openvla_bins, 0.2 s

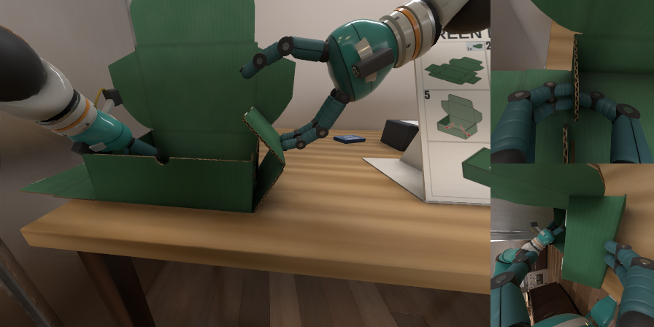R 42 -81 262, -84 39 38, 53 74 42, 102, tips 0 -62 145, 12 56 147, -12 58 147. L -219 -4 380, 11 40 91, 99 5 -14, 0, tips 0 10 128, 12 -6 131, -12 -5 130. Base. Head 8 23. Camera 164, 0 -92 -39

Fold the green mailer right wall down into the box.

120 124 127 128 128 128 201 128 128 128 128 128 128 128 128 128 128 128 128 128 128 128 1 128 128 128 128 128 128 128 128 128 128 128 128 128 128
